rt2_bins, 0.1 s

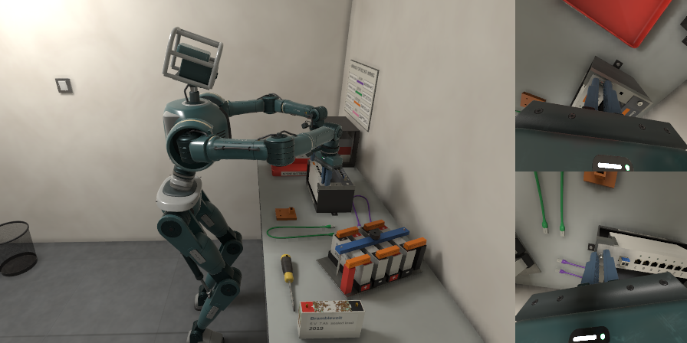R 540 -132 139, 0 0 -100, -41 91 0, 10. L 538 104 139, 0 0 -100, 96 29 0, 10. Base. Camera 250 -1205 712, 2 90 -44, 100 -2 0

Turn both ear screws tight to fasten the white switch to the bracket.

0 128 128 128 128 128 86 254 128 128 128 128 128 86 255 128 128 128
